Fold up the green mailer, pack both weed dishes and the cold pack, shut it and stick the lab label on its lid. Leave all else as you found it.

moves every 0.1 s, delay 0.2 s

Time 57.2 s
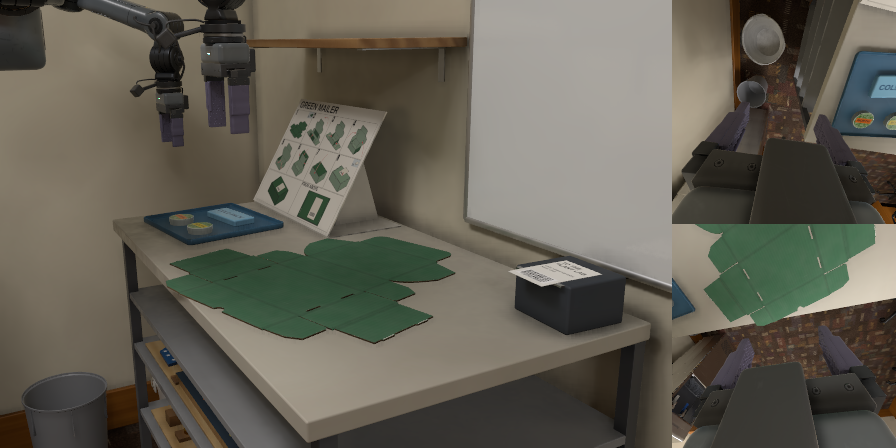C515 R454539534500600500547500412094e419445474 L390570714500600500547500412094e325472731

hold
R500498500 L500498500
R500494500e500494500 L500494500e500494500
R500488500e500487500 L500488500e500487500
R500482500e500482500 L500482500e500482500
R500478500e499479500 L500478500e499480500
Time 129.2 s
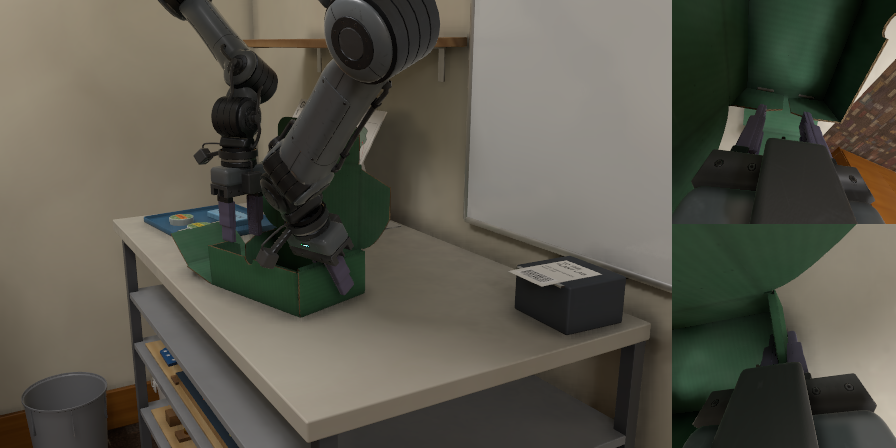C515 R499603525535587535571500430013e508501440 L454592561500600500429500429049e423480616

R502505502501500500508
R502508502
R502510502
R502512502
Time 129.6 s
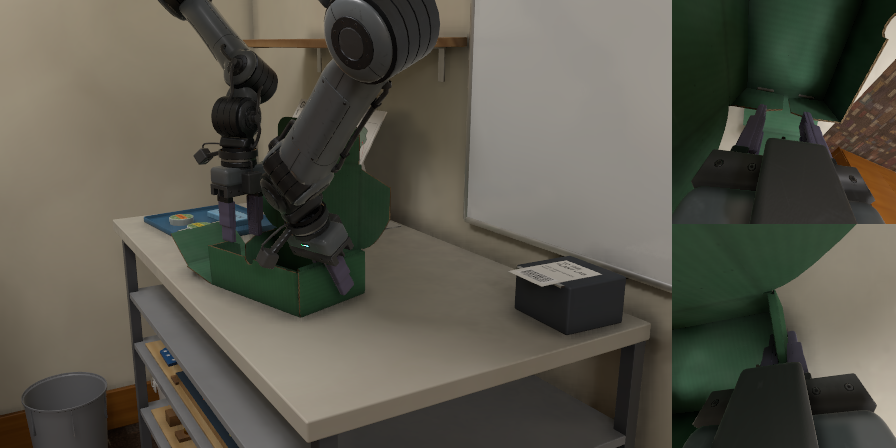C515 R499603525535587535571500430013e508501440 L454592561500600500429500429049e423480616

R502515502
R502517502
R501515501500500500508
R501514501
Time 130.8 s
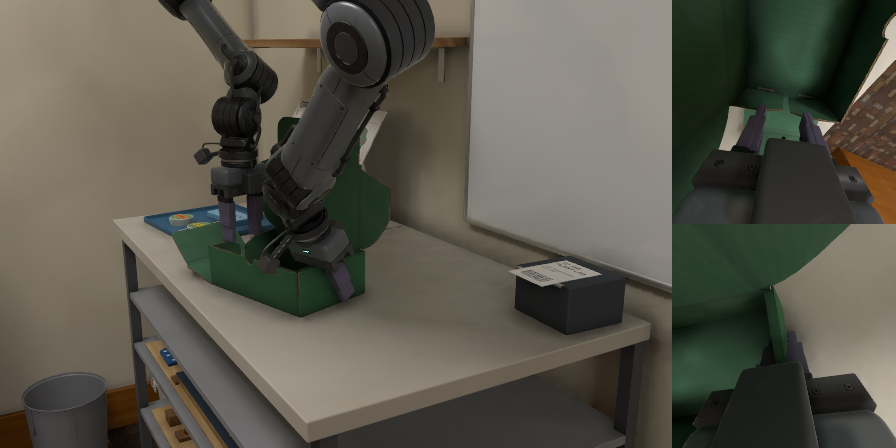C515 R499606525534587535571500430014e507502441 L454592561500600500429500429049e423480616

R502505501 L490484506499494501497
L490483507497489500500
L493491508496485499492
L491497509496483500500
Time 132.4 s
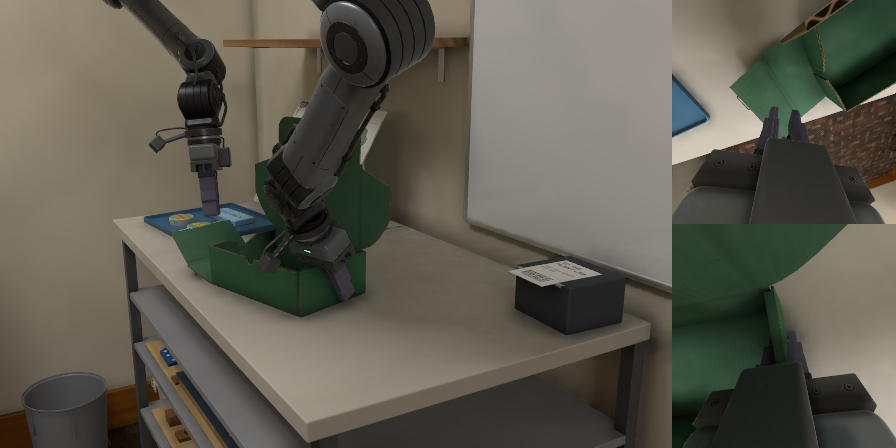C515 R499606525534588534571500429013e507502440 L436585578509598481512480403017e384472631

L488503511496483500492
L490502511496483499500
L489503510496483499500
L489505510496482500500
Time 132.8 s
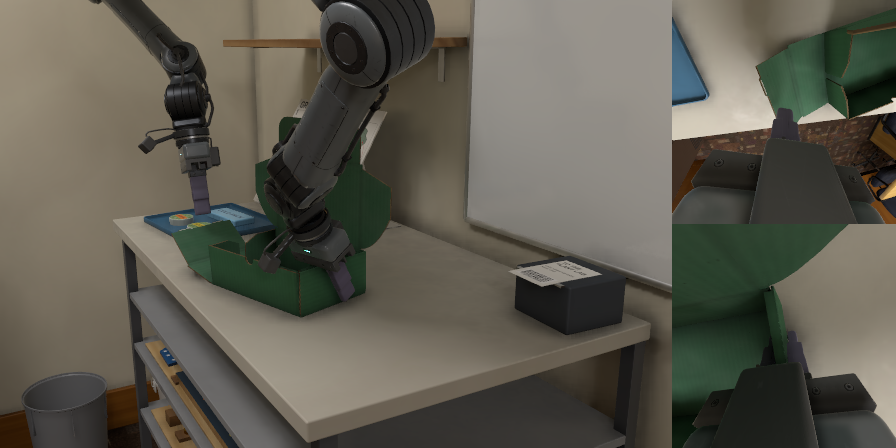C515 R499606525534588534571500429013e507502440 L432586582513597479533475409000e376470632

L489507510495482500500
L490509509495483499500
L492513507496484499500
L498525502498488500500e504512495
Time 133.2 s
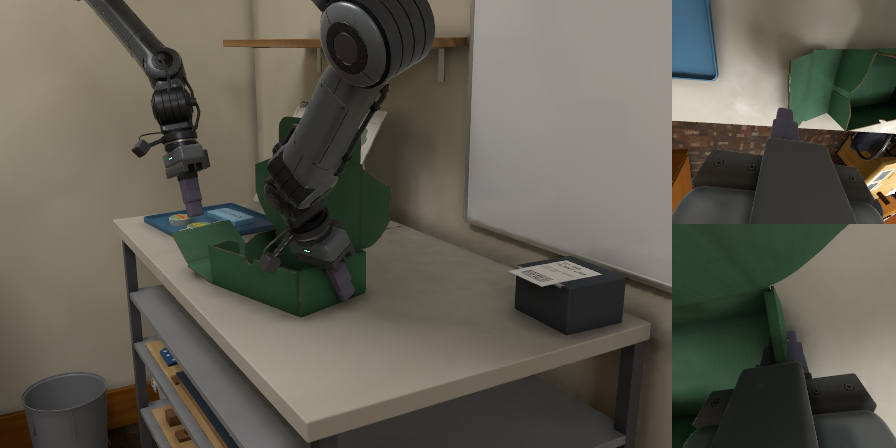C515 R499606525534588534571500429013e507502441 L427588586520595476556469423000e367469631

L504533496499493500500e516520494
L514520487
L520502480500500500510
L524492477500500500508
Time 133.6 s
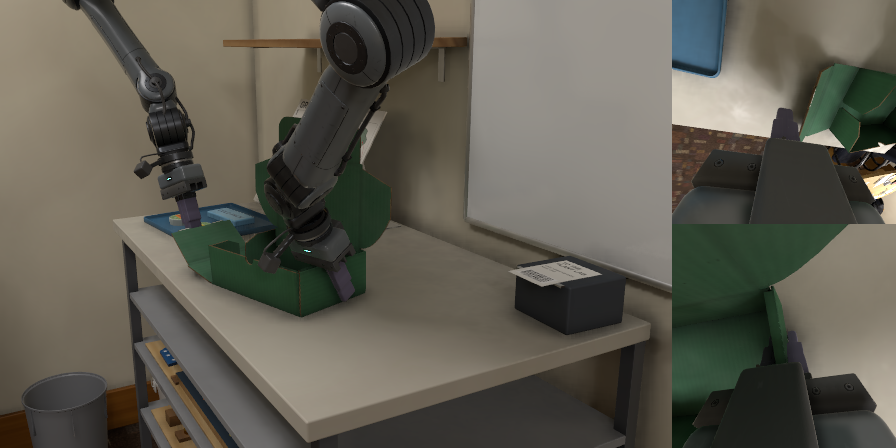C515 R499606525534588534571500430013e507502441 L428599586524594477567467434000e368474629

L524490477500500500539
L522485478
L522480478500500500540
L522482478500500500540e517502500
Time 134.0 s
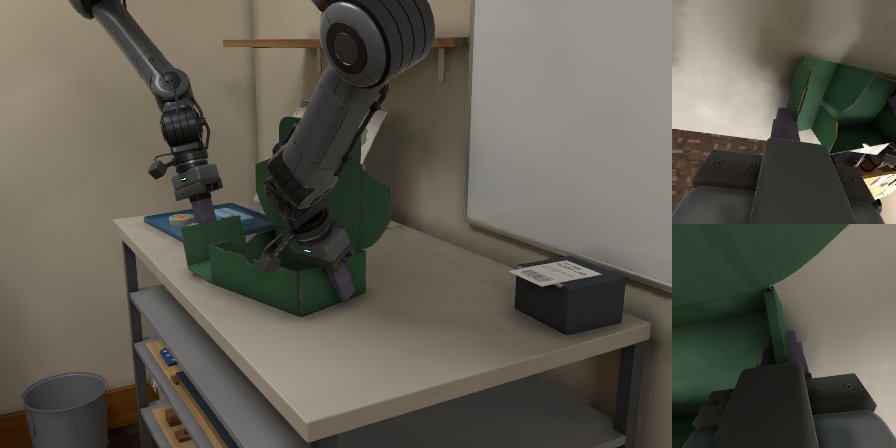C515 R499606525534588534571500429013e507502441 L437595577523594477568467434004e374478627

L522486478500500500540e521505499
L524494477500500500540e523510495
L524500476500500500521e525514491
L524506476e526515488
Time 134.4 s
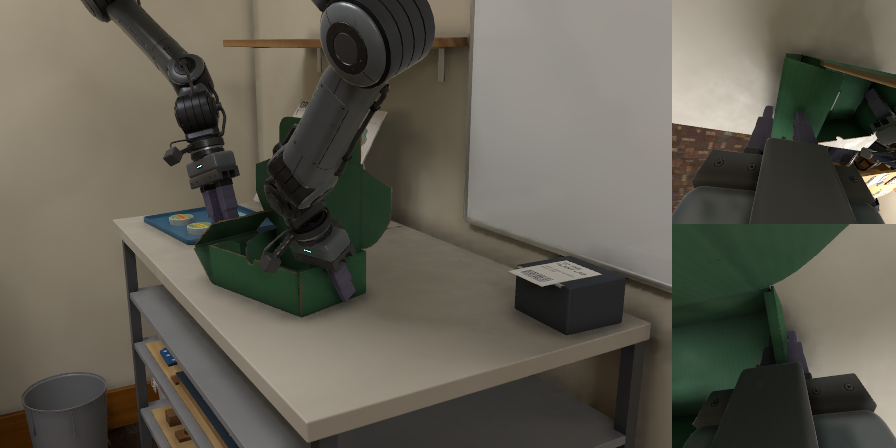C515 R499606525534588534571500429013e507502441 L447588567524594477568467434039e382480627

L521511479e524516487
L513508487
hold
L499501501500500500500
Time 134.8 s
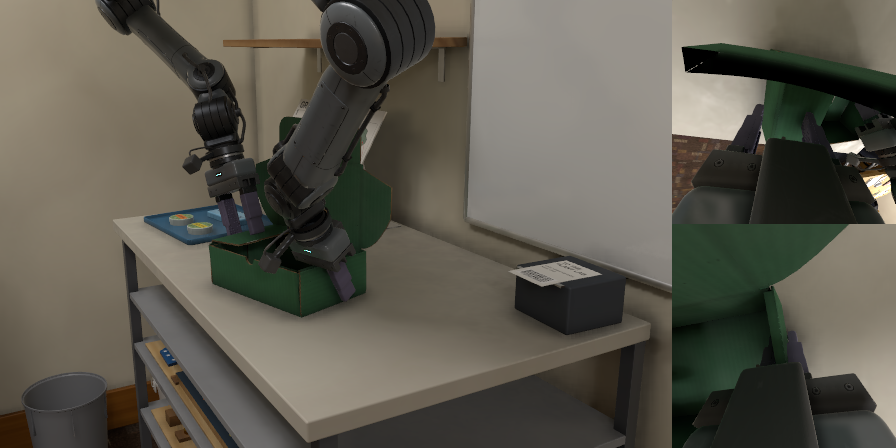C515 R499606525534588534571500429013e507502440 L457591557524594477567467434052e394487621

hold
hold
hold
L500508502503500502495
L501514504506500504494
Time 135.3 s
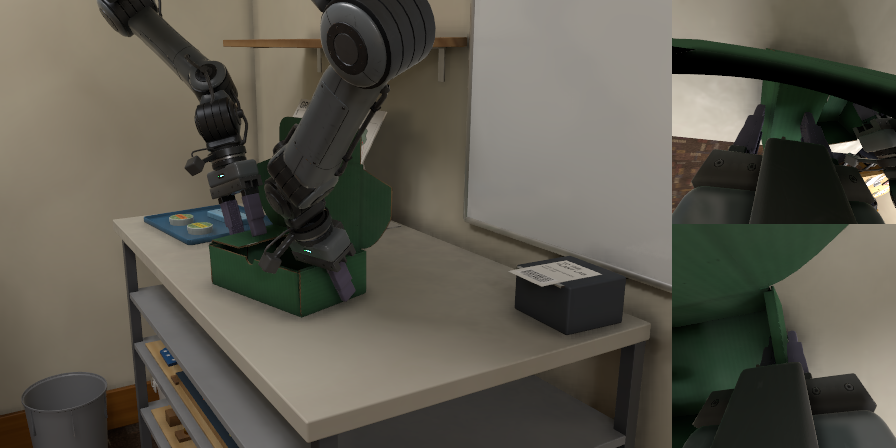C515 R499606525534588534571500429013e507502440 L457591557524594477567466434053e393487621

L502513504509500502500
L501509505511500499497
L500507504512499498500
L501506504513499498496
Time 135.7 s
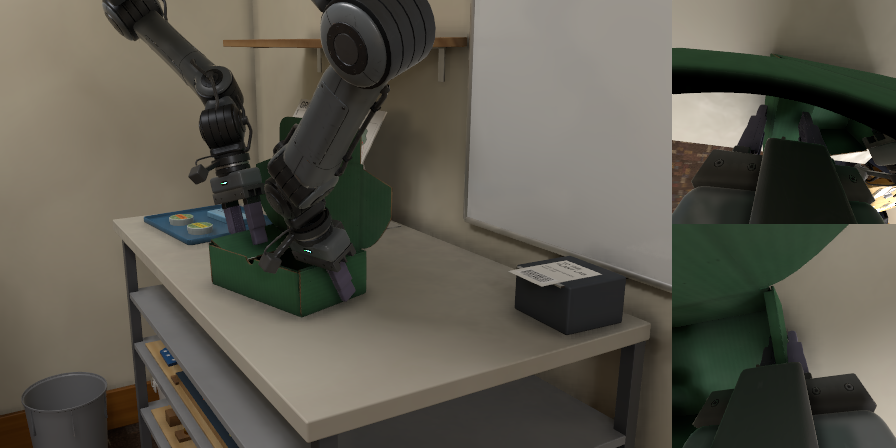C515 R499606525534588534571500429013e507502440 L458595558521596484568473432047e397489619

L501507505513499499500
L501508506513498499497
L501508506513498499500e512506490
L501508506512499498494
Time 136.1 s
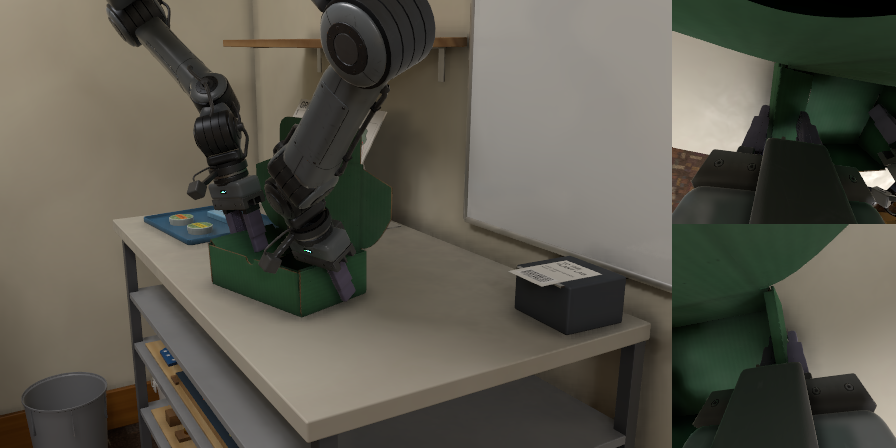C515 R499606525534588534571500429013e507502441 L459598560525597504568486429038e401494614

L502508506512499497500
L500509506512498496495
L500510507512498496500
L500509509511498496490
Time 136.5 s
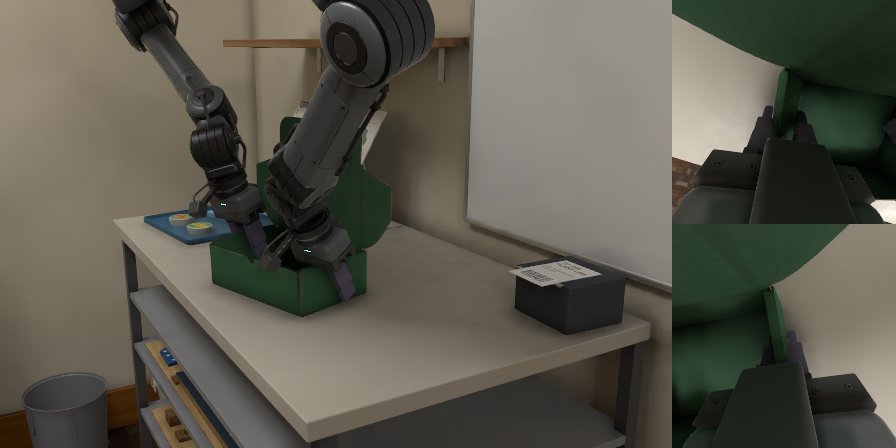C515 R499606525534588534571500429013e507502441 L460600562528594520569495428032e405495611

L499507508508499497486
L500504506504499498490
L500503505503499498492
L499503506503499498493
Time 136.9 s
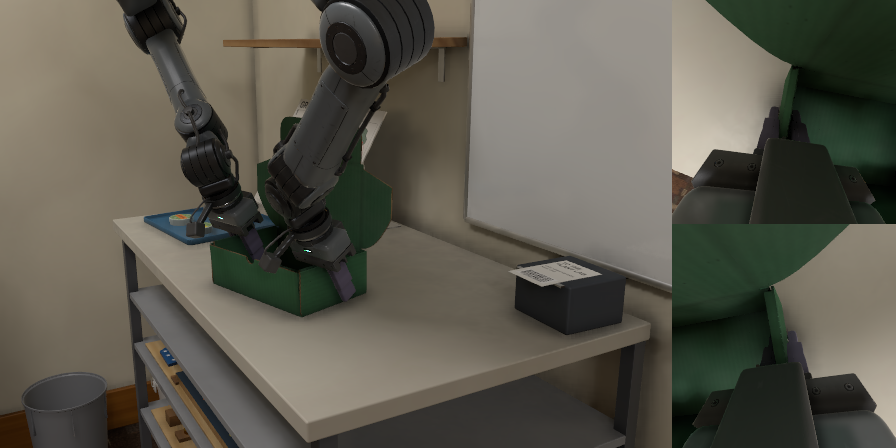C515 R499606525534588534570500429013e507502441 L459603564533588534571500429015e410496607

L499503506502499499493
L499503506502499500493
hold
hold
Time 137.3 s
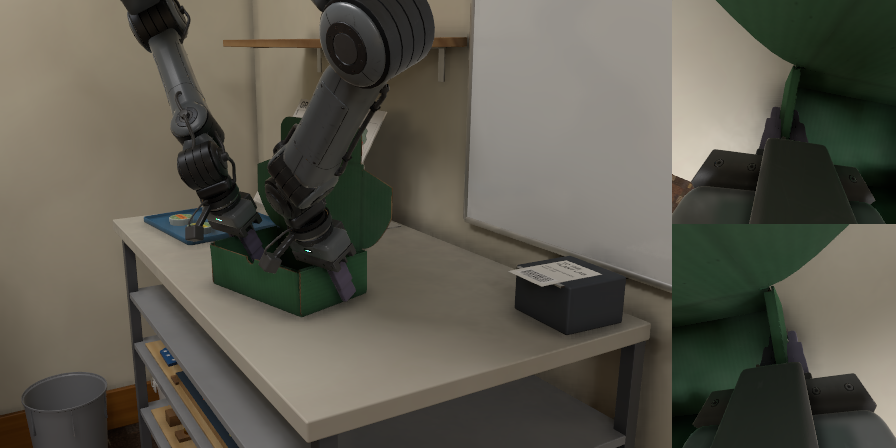C515 R500606525534588534570500429013e507502441 L460603564535587535571500429013e411496607

L499503505501499500500
hold
hold
hold
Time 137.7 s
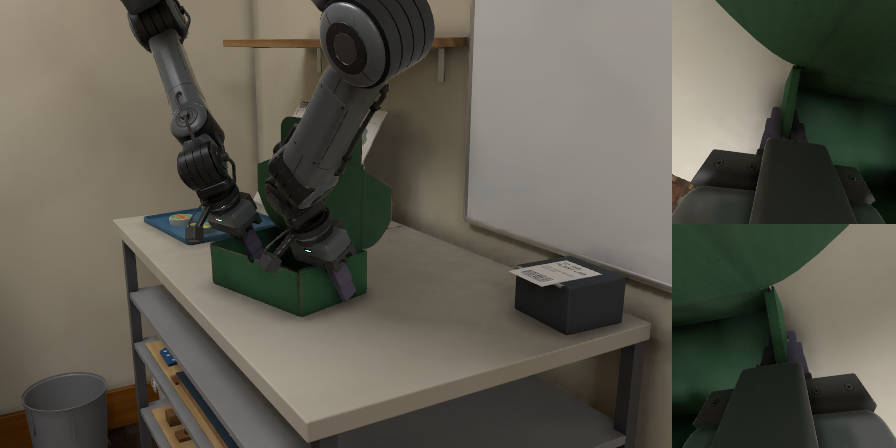C515 R499606525534588534570500429013e507502441 L459603564535587535571500429012e412496607

hold
hold
L499505505501499500508
L499508505
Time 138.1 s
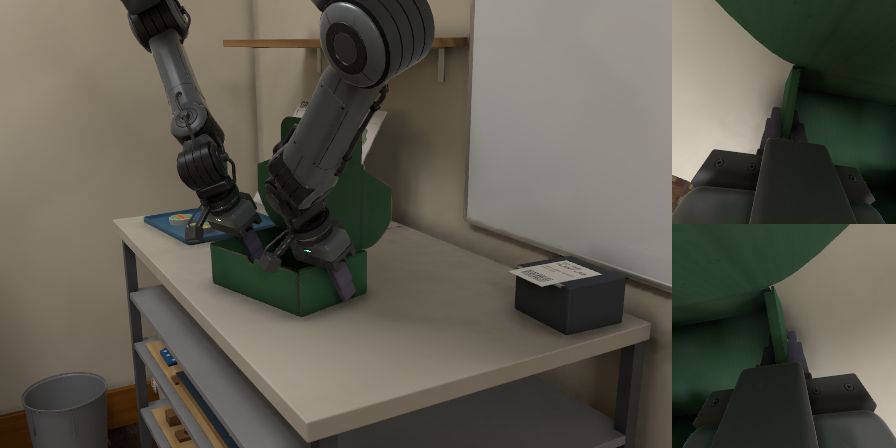C515 R499606525534588534570500429013e507502441 L459603565535587535571500429012e412496607

L499510504
L499512504
L499514504501499500508
L499512503
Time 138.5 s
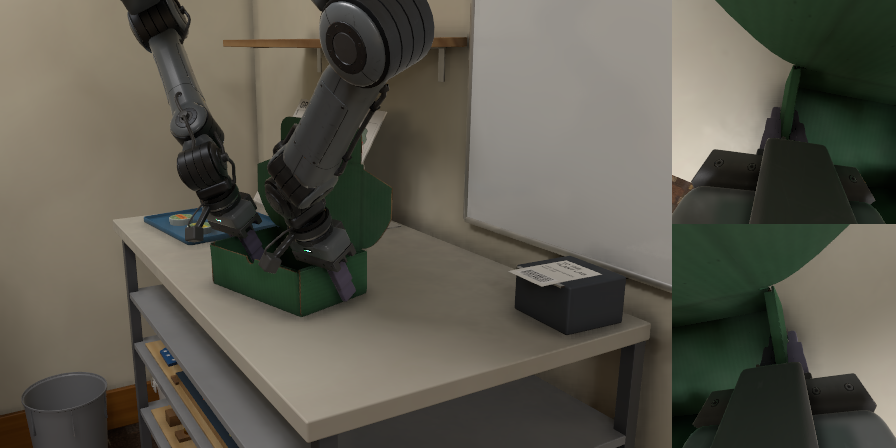C515 R499606525534588534570500429013e507502441 L460603565535587535571500429014e412496607

L499512504
L499512504
L499512504
Le508501495
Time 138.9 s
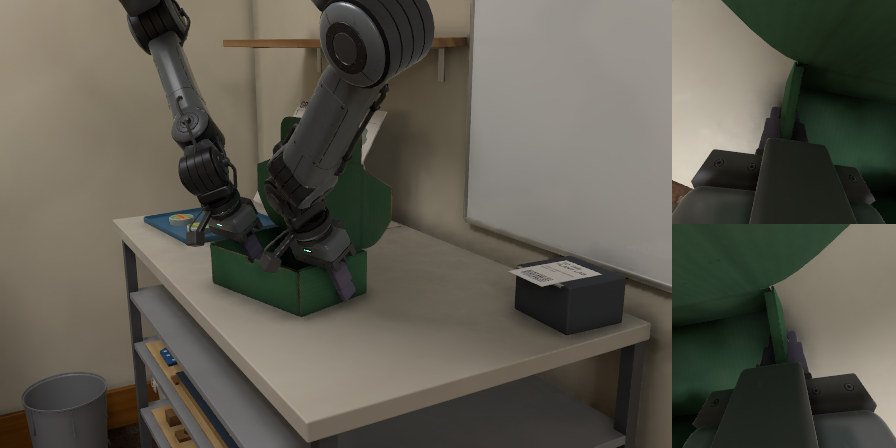C515 R499606525534588534570500429013e507502441 L459606565534587535571501430014e411497606

hold
L499510504502500499500
hold
hold
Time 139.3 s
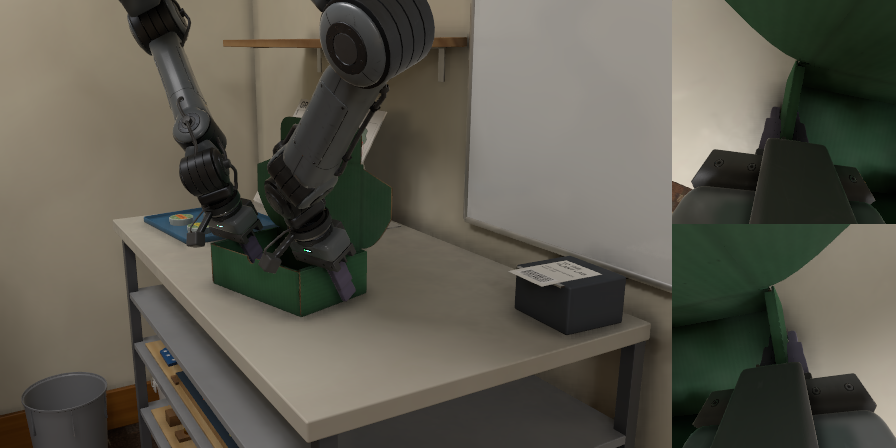C515 R499606525534588534570500429013e507502441 L459606565534588535571500430014e412497606

R499500500500500500500
hold
hold
hold
R500500500501500500511 L499508504502500499490
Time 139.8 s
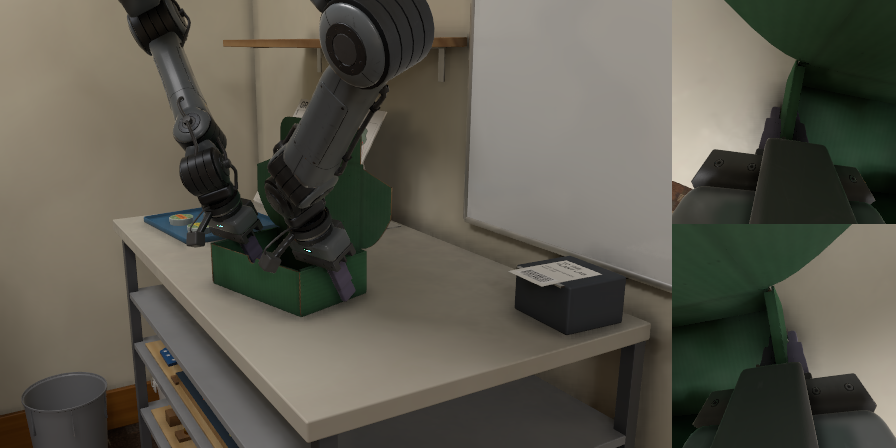C515 R499606525534588533570500429013e507502441 L459606565533588534571500430014e412497606

R499497499501499499500 L499507504
R492483493502499498500 L500505504
R486467485503498498500 L500504504
R484459482503497500500 L500504503
R489459485502495500504e516479481
R494464491503490500500e518476482
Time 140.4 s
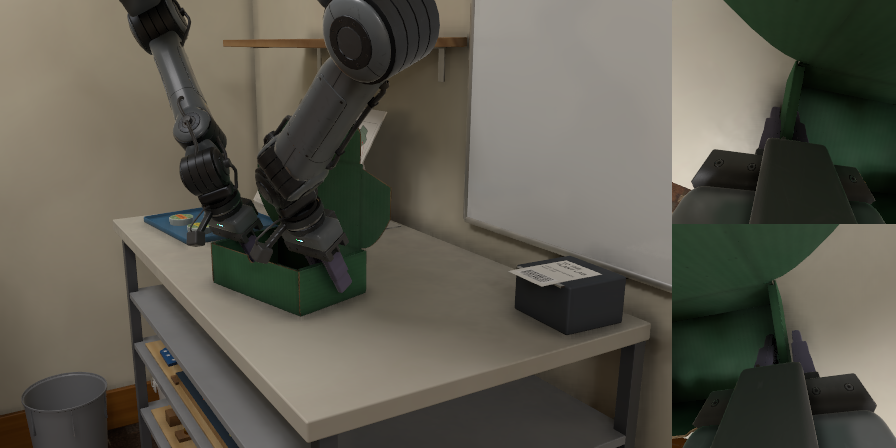C515 R495597521535587535571500430024e510498434 L459606565534588534571501429013e412496606

R499471493504484501500e518474480
R501473494504482501500e517472478
R502471494504482501505
R502471495504482501500
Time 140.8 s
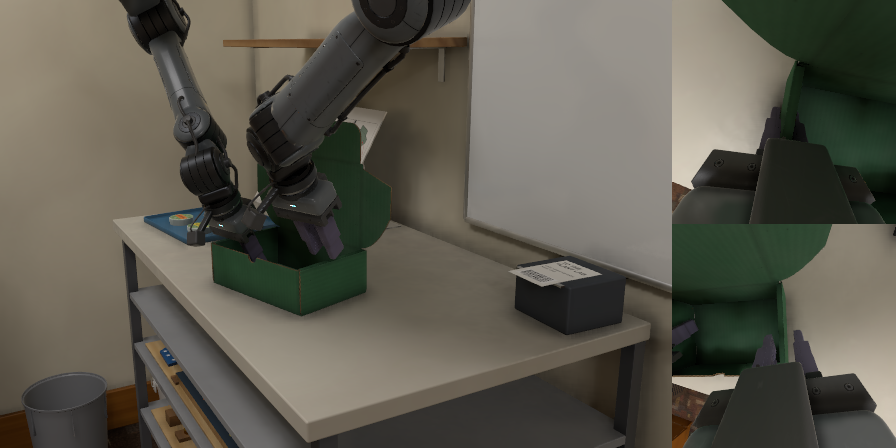C515 R493584517529586542580502440028e516490428 L459606565533588534571501429013e412497606

R502472495503482501503
R501472495503482501500
R501472495504482501503
R502472495504482501500
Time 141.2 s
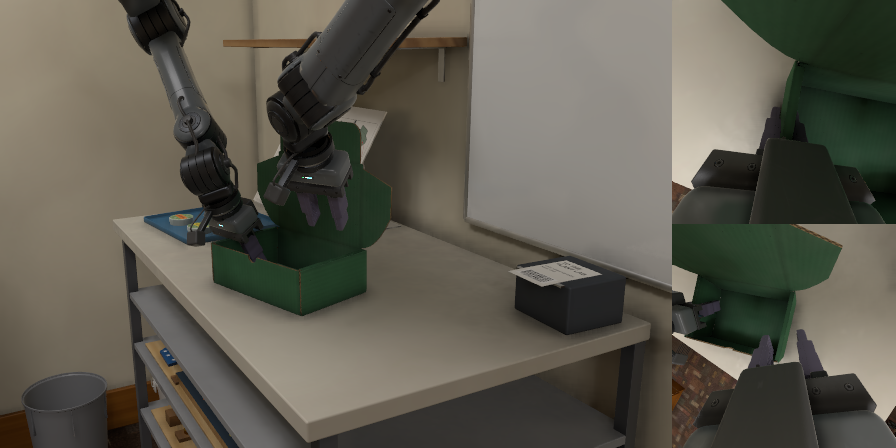C515 R494571515515584553593506465036e521477418 L459606566533588534571501430013e411497606

R504473497503482501500
R506476503503482501500
R509478508503482502504
R511480512503482502500
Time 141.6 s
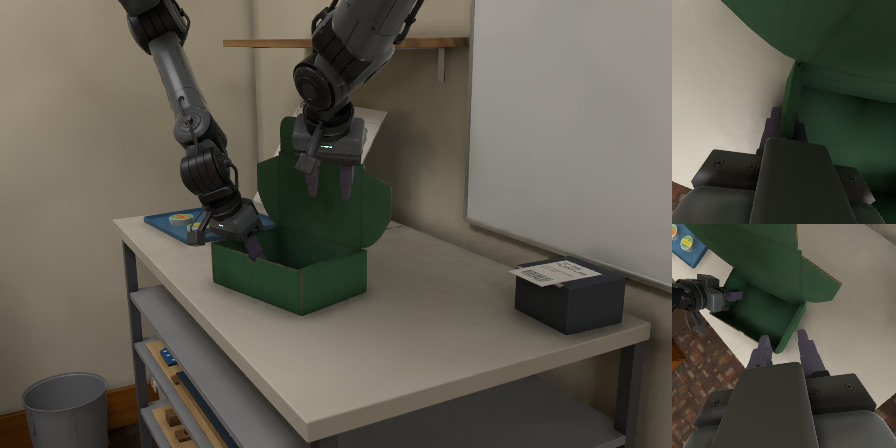C515 R495558513498581559599508492039e523464410 L459606566533588534571501430013e411497606

R514481516504482501500e511488511
R514482518504482501500
R515482518503482501503
R514483518503482501500
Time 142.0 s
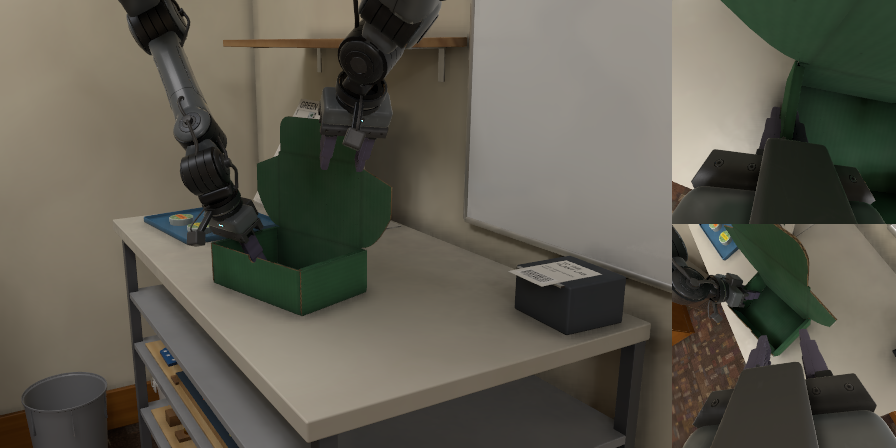C515 R500548519478577561597509523043e528456413 L459606566533588534571501430013e411497606

R514482518503482501500
R514482518503482501500
R514483518504482501504
R511487516503482501500
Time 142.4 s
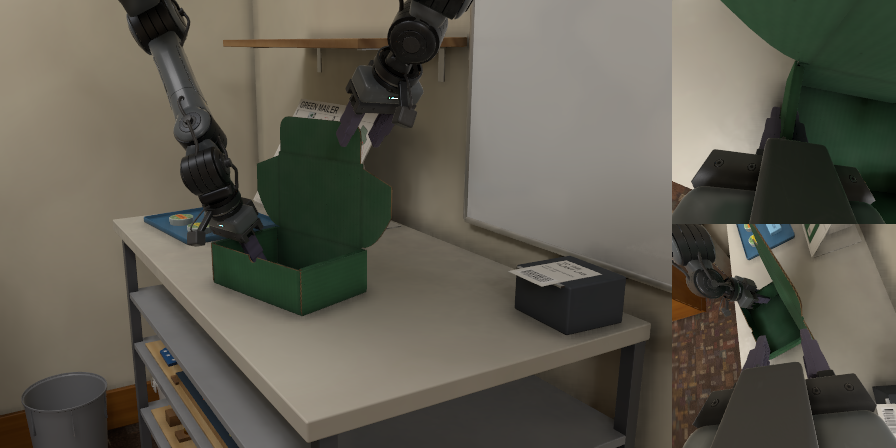C515 R506541526463574556588509546046e532455419 L459606566533588534571501430013e411497606

R506492516503484501500
R494507521502490500500
R481524526501497500486
R473534527500500500500
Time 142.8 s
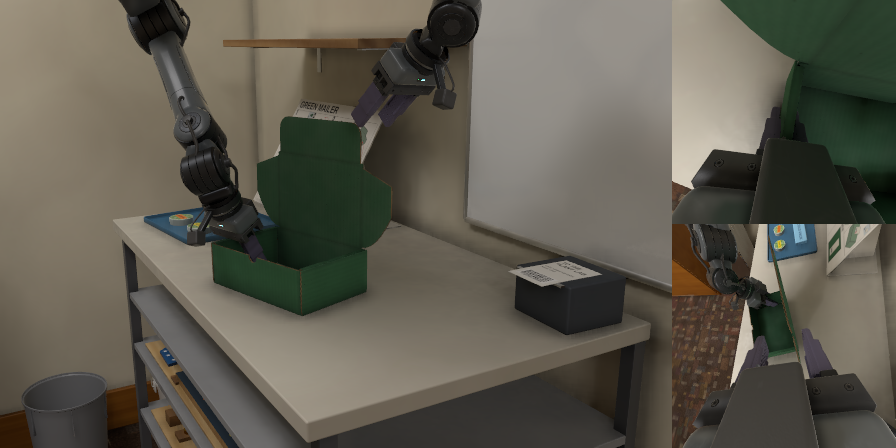C515 R511535533448570548573507568050e537454431 L459606566533588534571501430013e411497606

R475534523e498521529
R484521513
hold
hold
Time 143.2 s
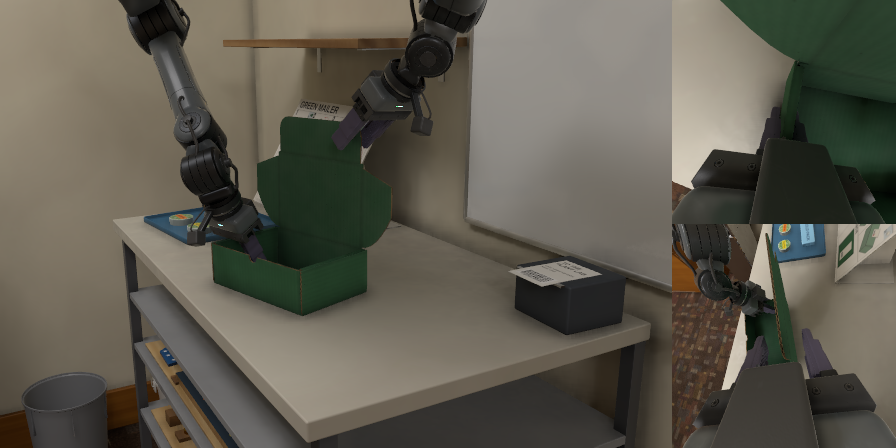C515 R501548544446570547571507570045e538463445 L459606566533588534571501430013e411497606

R500500499500500500464
R500500500
hold
hold
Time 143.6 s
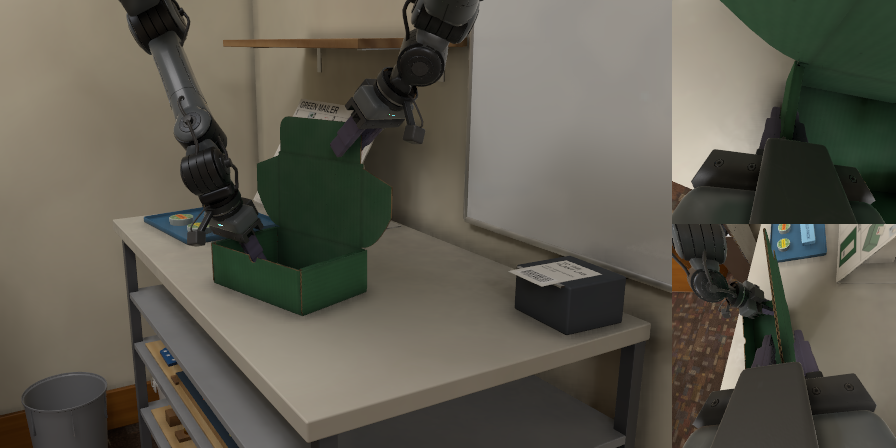C515 R500549545447570547571507570022e537464446 L459606566533588534571501430013e411497606

hold
hold
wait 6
R500500501505500495500
R500500502511500489500
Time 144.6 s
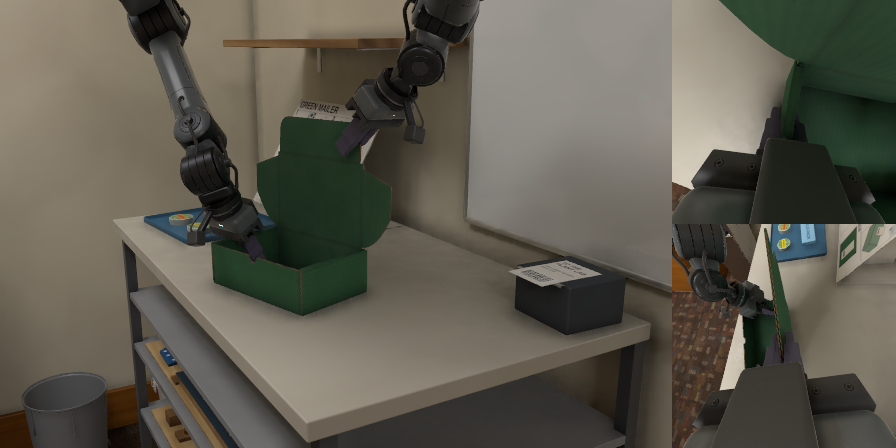C515 R500549545447570547571506570007e537464446 L459606566533588534571501429013e412496606

R500501501513501487500
R501502502514501487500
R502502503514501487500
R502502504514501486500
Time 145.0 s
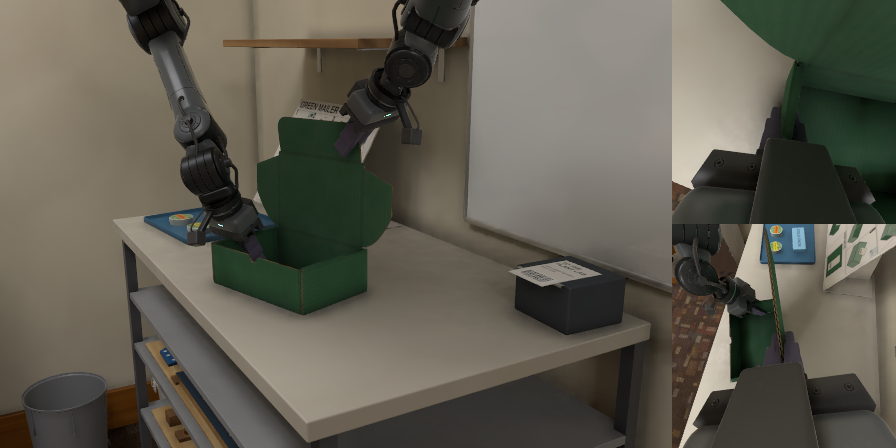C515 R500549546457570557570485570007e536465441 L459606566533588535571501430013e411496606

R503503505514501486500
R504504505514501486500
R504505505514501486500
R504506506514501486500e493511494 L500504500502501498500
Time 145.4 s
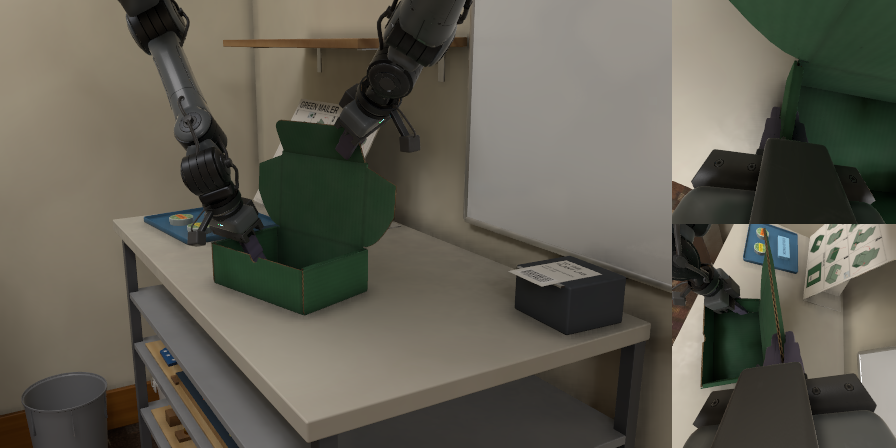C515 R501550547471563572563455564007e533468432 L459606566533588535572501430013e411497606

R504506506514502486500e493512497
R504507506513502487500
R504508505513501487500
R503509505513501487500
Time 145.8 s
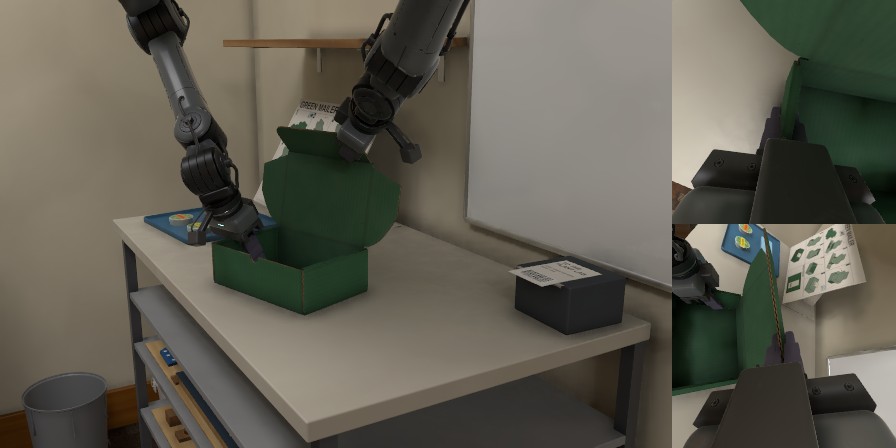C515 R503551549483551584552432552007e530472430 L459606566533588535572501430013e411497606

R503509505513502487500
R503510505513502487500
R503511505513502487500
R503511505512502488500
